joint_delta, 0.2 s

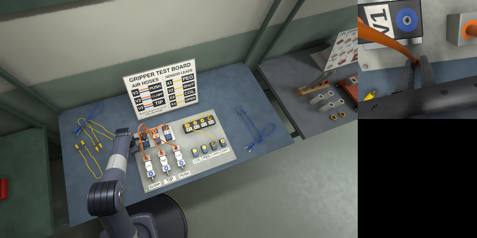R joints 14 40 82 -4 63 67, 510 -122 44, -9 -4 -100, -98 -19 10, 13. Torso joints 438. Base. Camera 210 -249 1086, 35 -16 -92, -34 -94 3

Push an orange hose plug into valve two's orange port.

R500500500500500500487
